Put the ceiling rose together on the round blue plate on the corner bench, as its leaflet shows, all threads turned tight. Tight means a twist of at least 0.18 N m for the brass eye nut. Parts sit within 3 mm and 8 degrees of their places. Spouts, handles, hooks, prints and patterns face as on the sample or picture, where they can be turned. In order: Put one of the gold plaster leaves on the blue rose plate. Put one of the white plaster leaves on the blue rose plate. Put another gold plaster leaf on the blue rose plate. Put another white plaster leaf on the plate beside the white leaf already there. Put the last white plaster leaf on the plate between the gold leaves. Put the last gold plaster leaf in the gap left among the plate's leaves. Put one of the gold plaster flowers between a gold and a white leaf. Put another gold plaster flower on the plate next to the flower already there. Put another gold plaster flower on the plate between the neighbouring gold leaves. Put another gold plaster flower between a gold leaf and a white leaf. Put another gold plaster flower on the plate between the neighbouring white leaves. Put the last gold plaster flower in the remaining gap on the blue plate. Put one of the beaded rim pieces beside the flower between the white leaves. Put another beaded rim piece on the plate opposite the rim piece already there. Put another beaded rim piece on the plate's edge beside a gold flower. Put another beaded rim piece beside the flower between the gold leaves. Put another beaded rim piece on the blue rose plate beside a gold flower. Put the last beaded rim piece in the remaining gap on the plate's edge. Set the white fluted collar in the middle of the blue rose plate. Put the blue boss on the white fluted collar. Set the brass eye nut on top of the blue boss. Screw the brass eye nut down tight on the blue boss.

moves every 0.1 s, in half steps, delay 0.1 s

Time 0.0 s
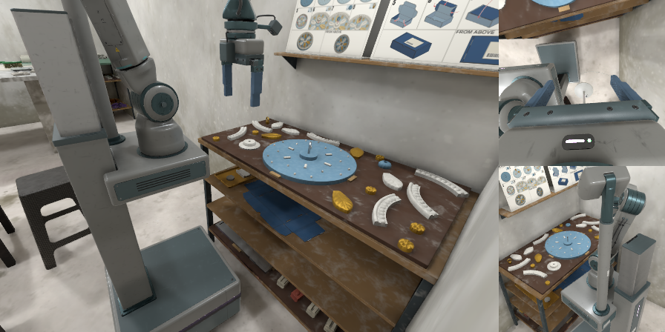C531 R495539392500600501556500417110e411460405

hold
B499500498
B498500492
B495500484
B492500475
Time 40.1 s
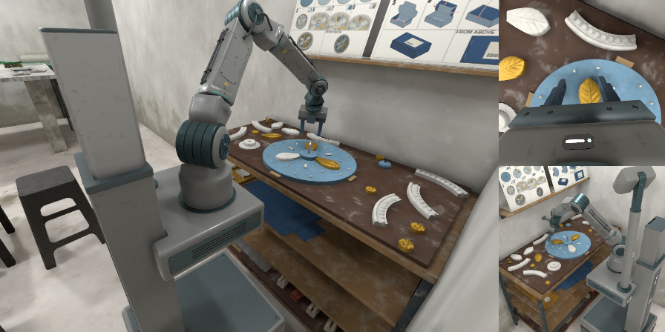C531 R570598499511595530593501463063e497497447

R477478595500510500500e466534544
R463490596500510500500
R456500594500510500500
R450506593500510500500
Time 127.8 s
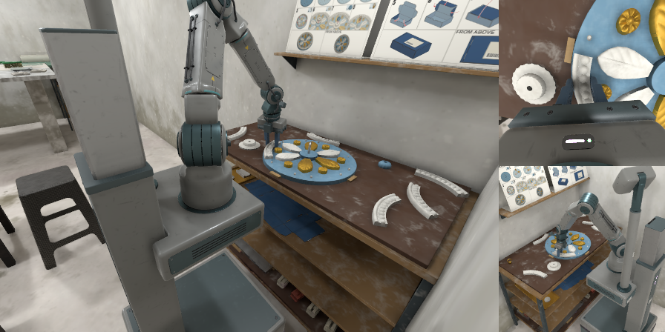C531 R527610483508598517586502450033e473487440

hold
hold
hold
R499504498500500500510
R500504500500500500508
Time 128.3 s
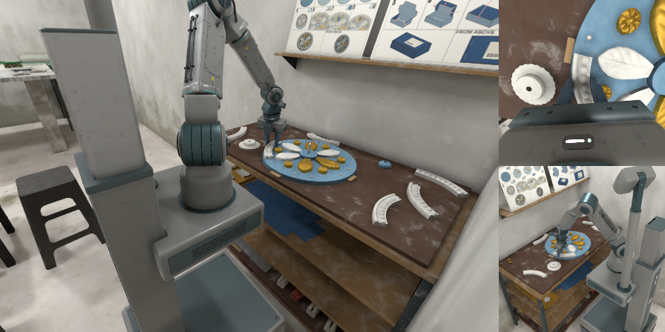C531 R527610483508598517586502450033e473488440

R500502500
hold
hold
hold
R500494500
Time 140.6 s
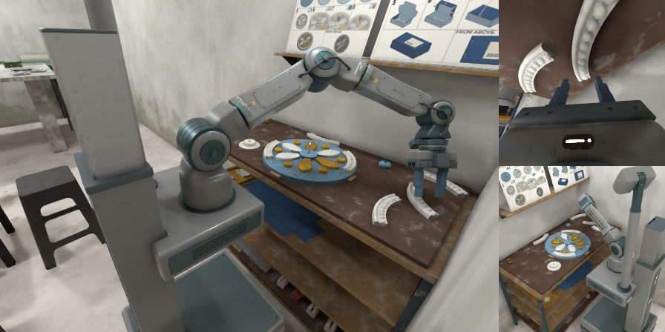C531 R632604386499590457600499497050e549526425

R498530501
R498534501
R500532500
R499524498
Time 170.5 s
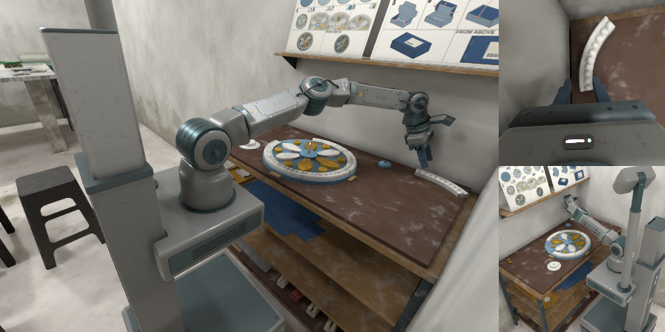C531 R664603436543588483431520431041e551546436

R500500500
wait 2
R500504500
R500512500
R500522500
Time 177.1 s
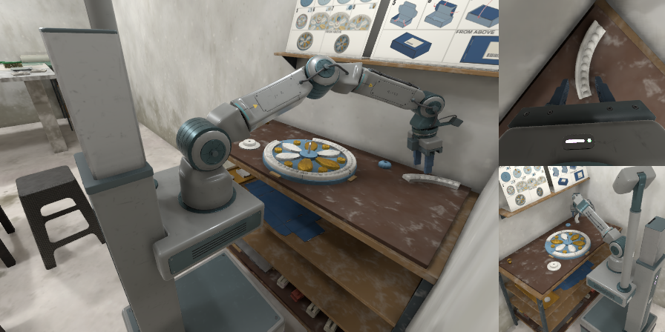C531 R655603429531595501497502400050e550531428

R503522500500502500500
R503530500500504500500
R501534502
R500532500499502498500
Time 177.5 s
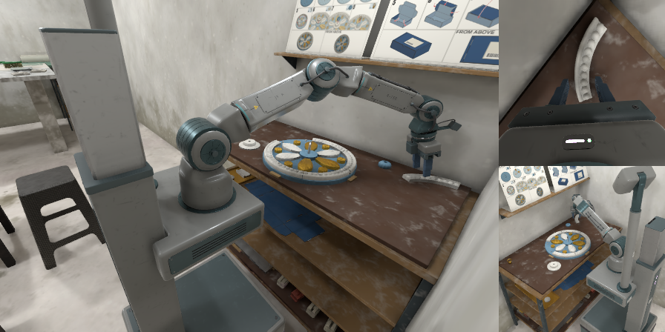C531 R655607429531595500495502400050e551534429

R500524500
R500514500500502500500
hold
R500502500
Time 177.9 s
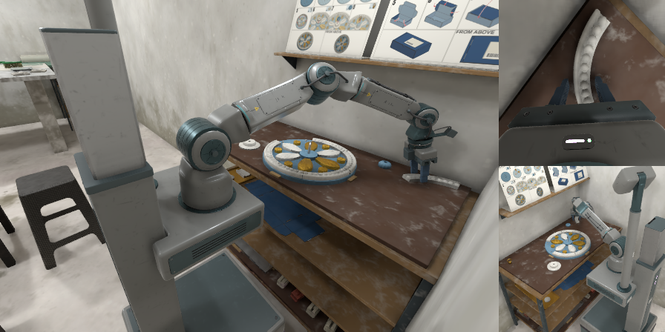C531 R655613429531595499494501400050e551536429

R500500500500500500477
hold
hold
hold
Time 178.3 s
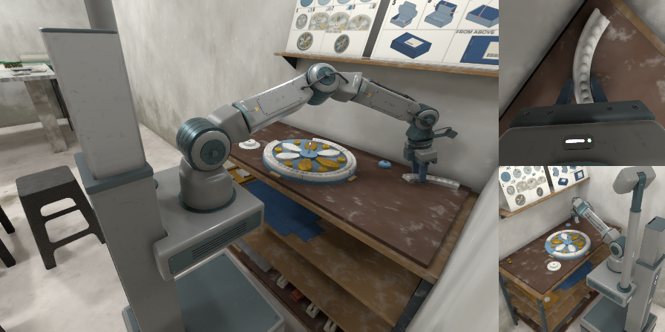C531 R655613429531595499494501400033e552536429

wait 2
R500496500500500500490
R498492501
R494486505
R484480509500498500500
R467476520500496500500
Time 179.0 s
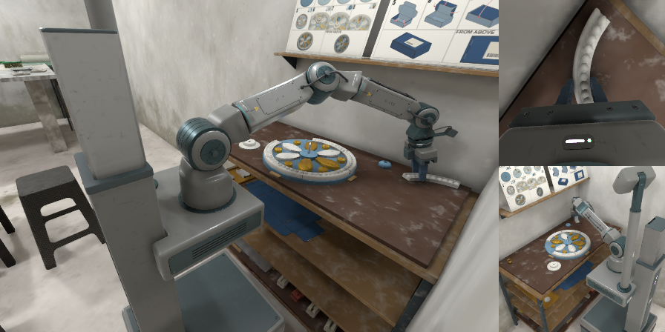C531 R655612429531595500494502400033e551535430

R451476532500494500500
R433478544500492500500
R420480551500490500500e434442542
R414480555500488500500
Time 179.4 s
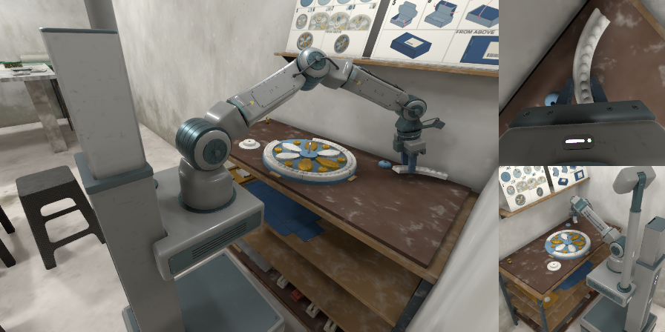C531 R645607436531595501498502400033e543525435

R412482557498488501500
R412482557498488501500
R412482557500488500500
R412482557500490500500
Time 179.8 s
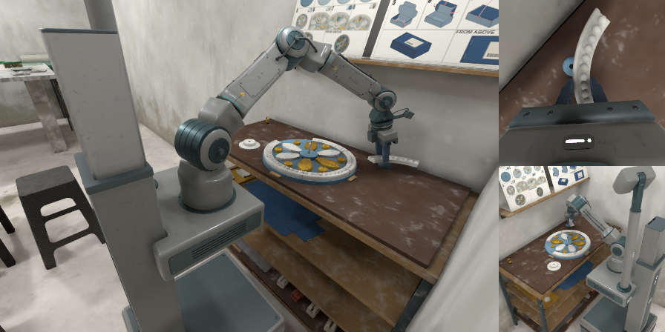C531 R626603448531595504507501400033e527512442

R412482557500490500500e427462520
R412484557500488500500
R412484557498488501500
R412482557498488501500
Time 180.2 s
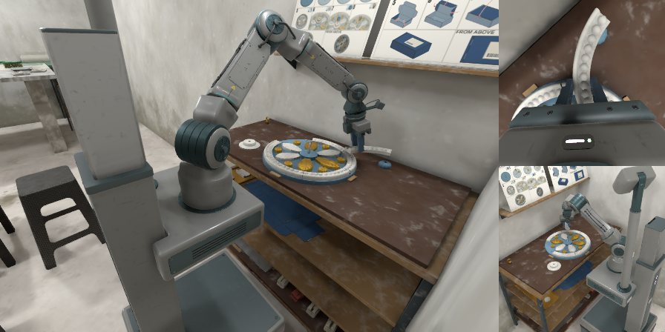C531 R606600460531595507516502401033e511503446

R412482557501488502500
R412482557501490502500
R414484555500490500500
R412490557500488500500e432486506
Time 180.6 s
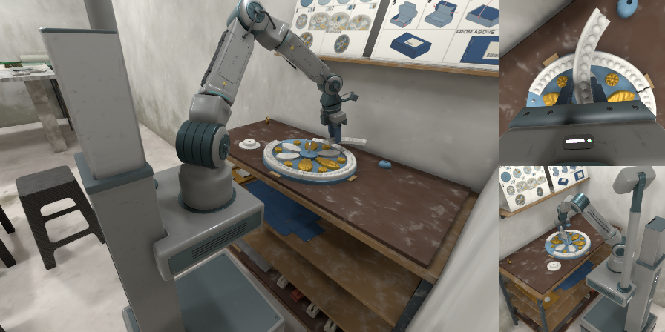C531 R587596472530595509524502403033e497496446

R412496557500488500500e436490506
R412504557500488500500e442494504
R412512557500488500500e446496506
R414518555500490500500
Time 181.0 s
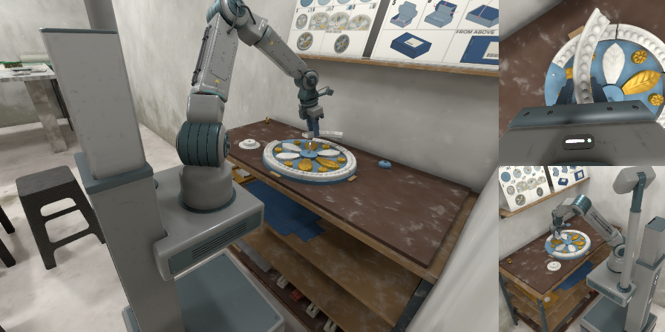C531 R568595485529595512532502405033e483494447

R420524553500490500500
R431528545500490500500
R444526535500492500500
R463520523500494500500
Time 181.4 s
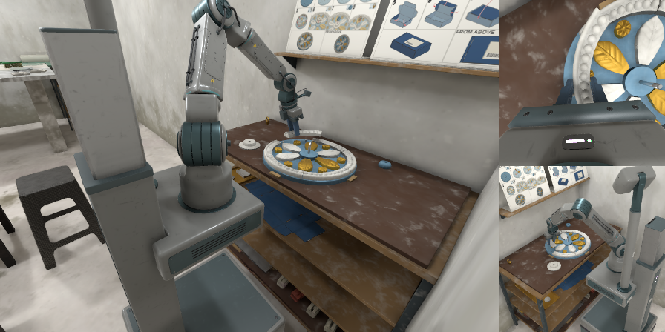C531 R551600496528595514540501408033e473495449

R478514514
R489508506501498502500
hold
hold
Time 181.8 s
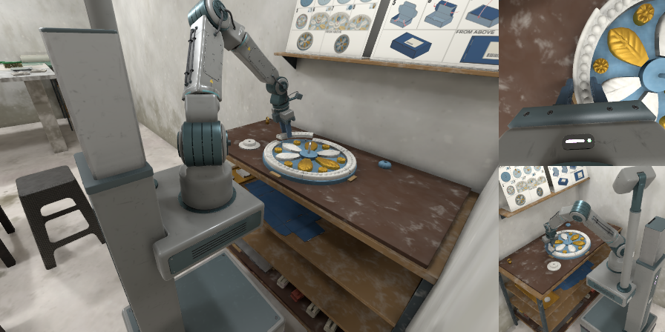C531 R545603500528595515542502409033e471496450

hold
hold
R501502502
R501506502
R502514499
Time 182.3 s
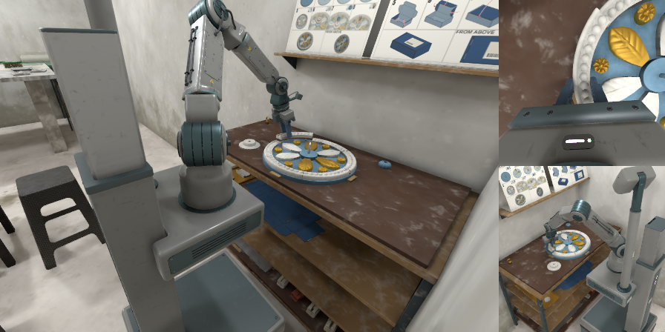C531 R545604500527595515542502409033e471496450

R500520497
R502522499
R500520500
R500514500
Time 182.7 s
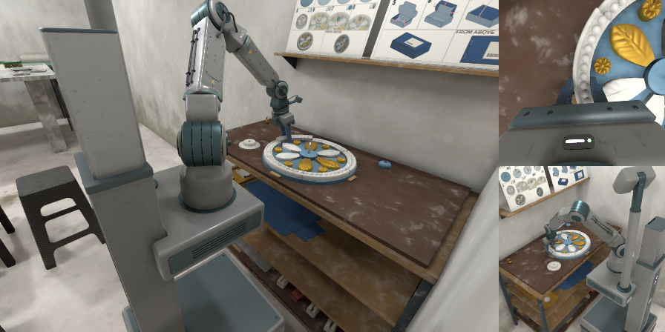C531 R545607500527595515542502409033e472497452

R500508500
R500504500
hold
hold
R500504500500500500510
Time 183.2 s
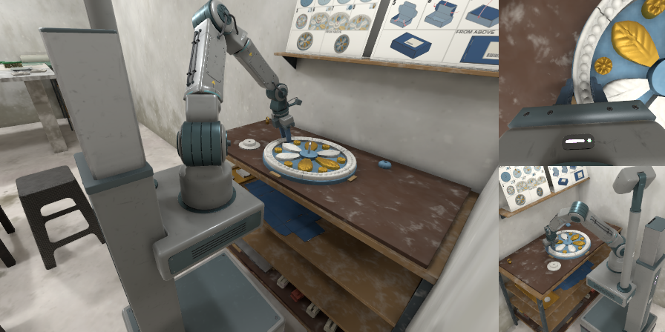C531 R545609500528595514542502409033e473498453

R500504500500500500508
hold
hold
hold
hold
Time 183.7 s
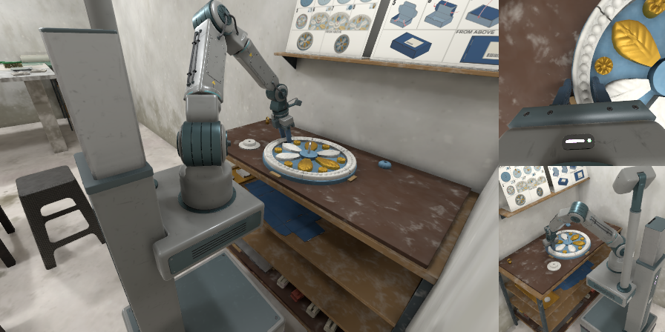C531 R545610500528595514542502409041e473498453

R500494500
R500488500
R494480499498498501500
R486472498
R468468497498496507500
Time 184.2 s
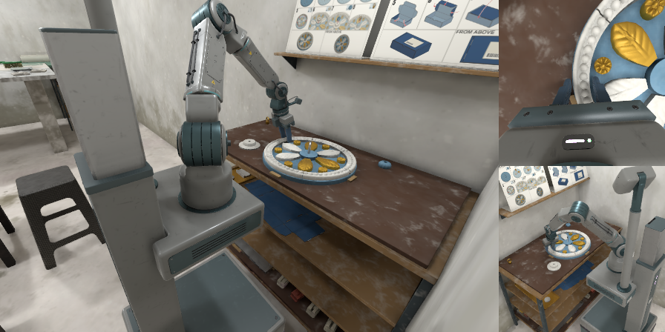C531 R544608500527595514543501410041e472497452

R445468494494494512500
R421474492492492516500e465480474
R404484493491492517532e462484473
R396496492489490518500e469486476
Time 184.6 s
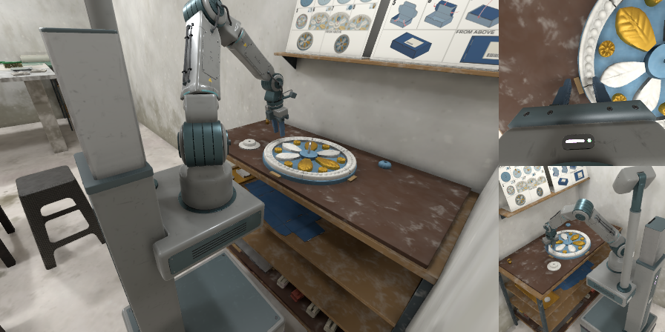C531 R533601498519597512547501412041e467493446

R396504489487490520500
R403512491489492518500
R417516493491492514500
R442514494493494510500
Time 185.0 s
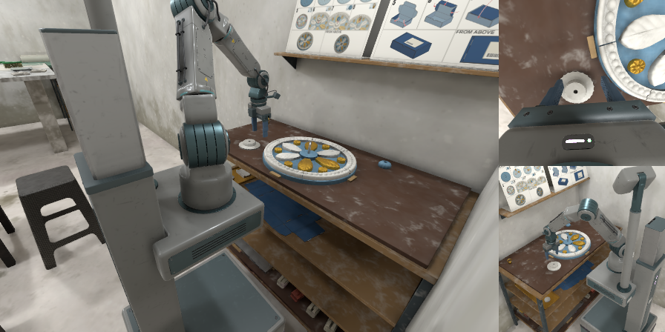C531 R511601497505600504553501415073e461490442

R465510497496496508500
R484506499
hold
hold
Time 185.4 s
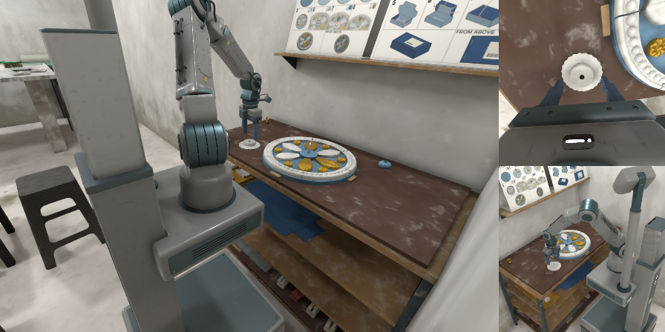C531 R502604496500600501555501417073e459490442

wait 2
R500506500
R500512500
R500518500
R502524499
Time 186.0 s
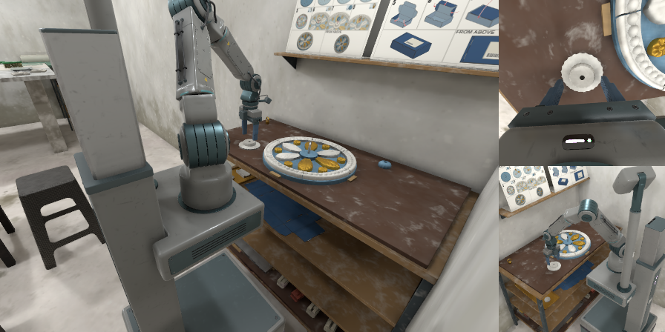C531 R502605496499600501555501417073e459491443

R502528499
R500528500
R499522498
R500514500
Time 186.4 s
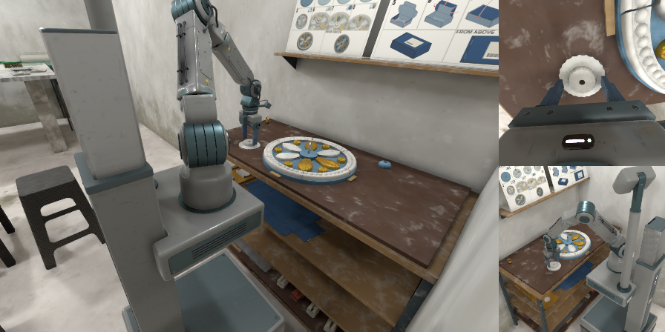C531 R502611496499600501555501417073e460493446

R500506500
hold
hold
R500498500498500501477
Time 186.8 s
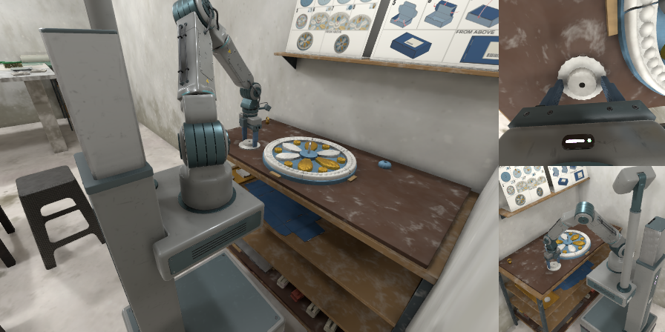C531 R502613496499600501555501417073e460494447

hold
R500500500500500500500
hold
hold
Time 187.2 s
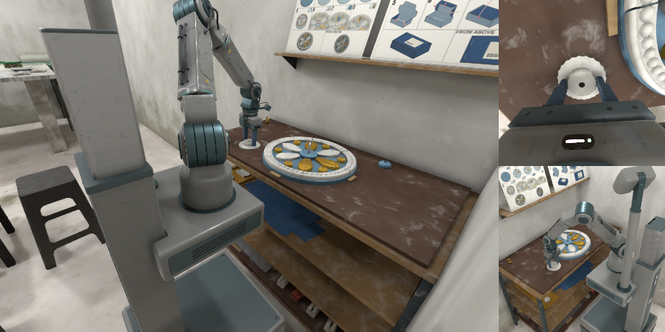C531 R502612496499600501555501417057e461494447

hold
R500496500500500500490
R502492499
R506484495e496494491
R516476491e500490487
R529464483e510482480
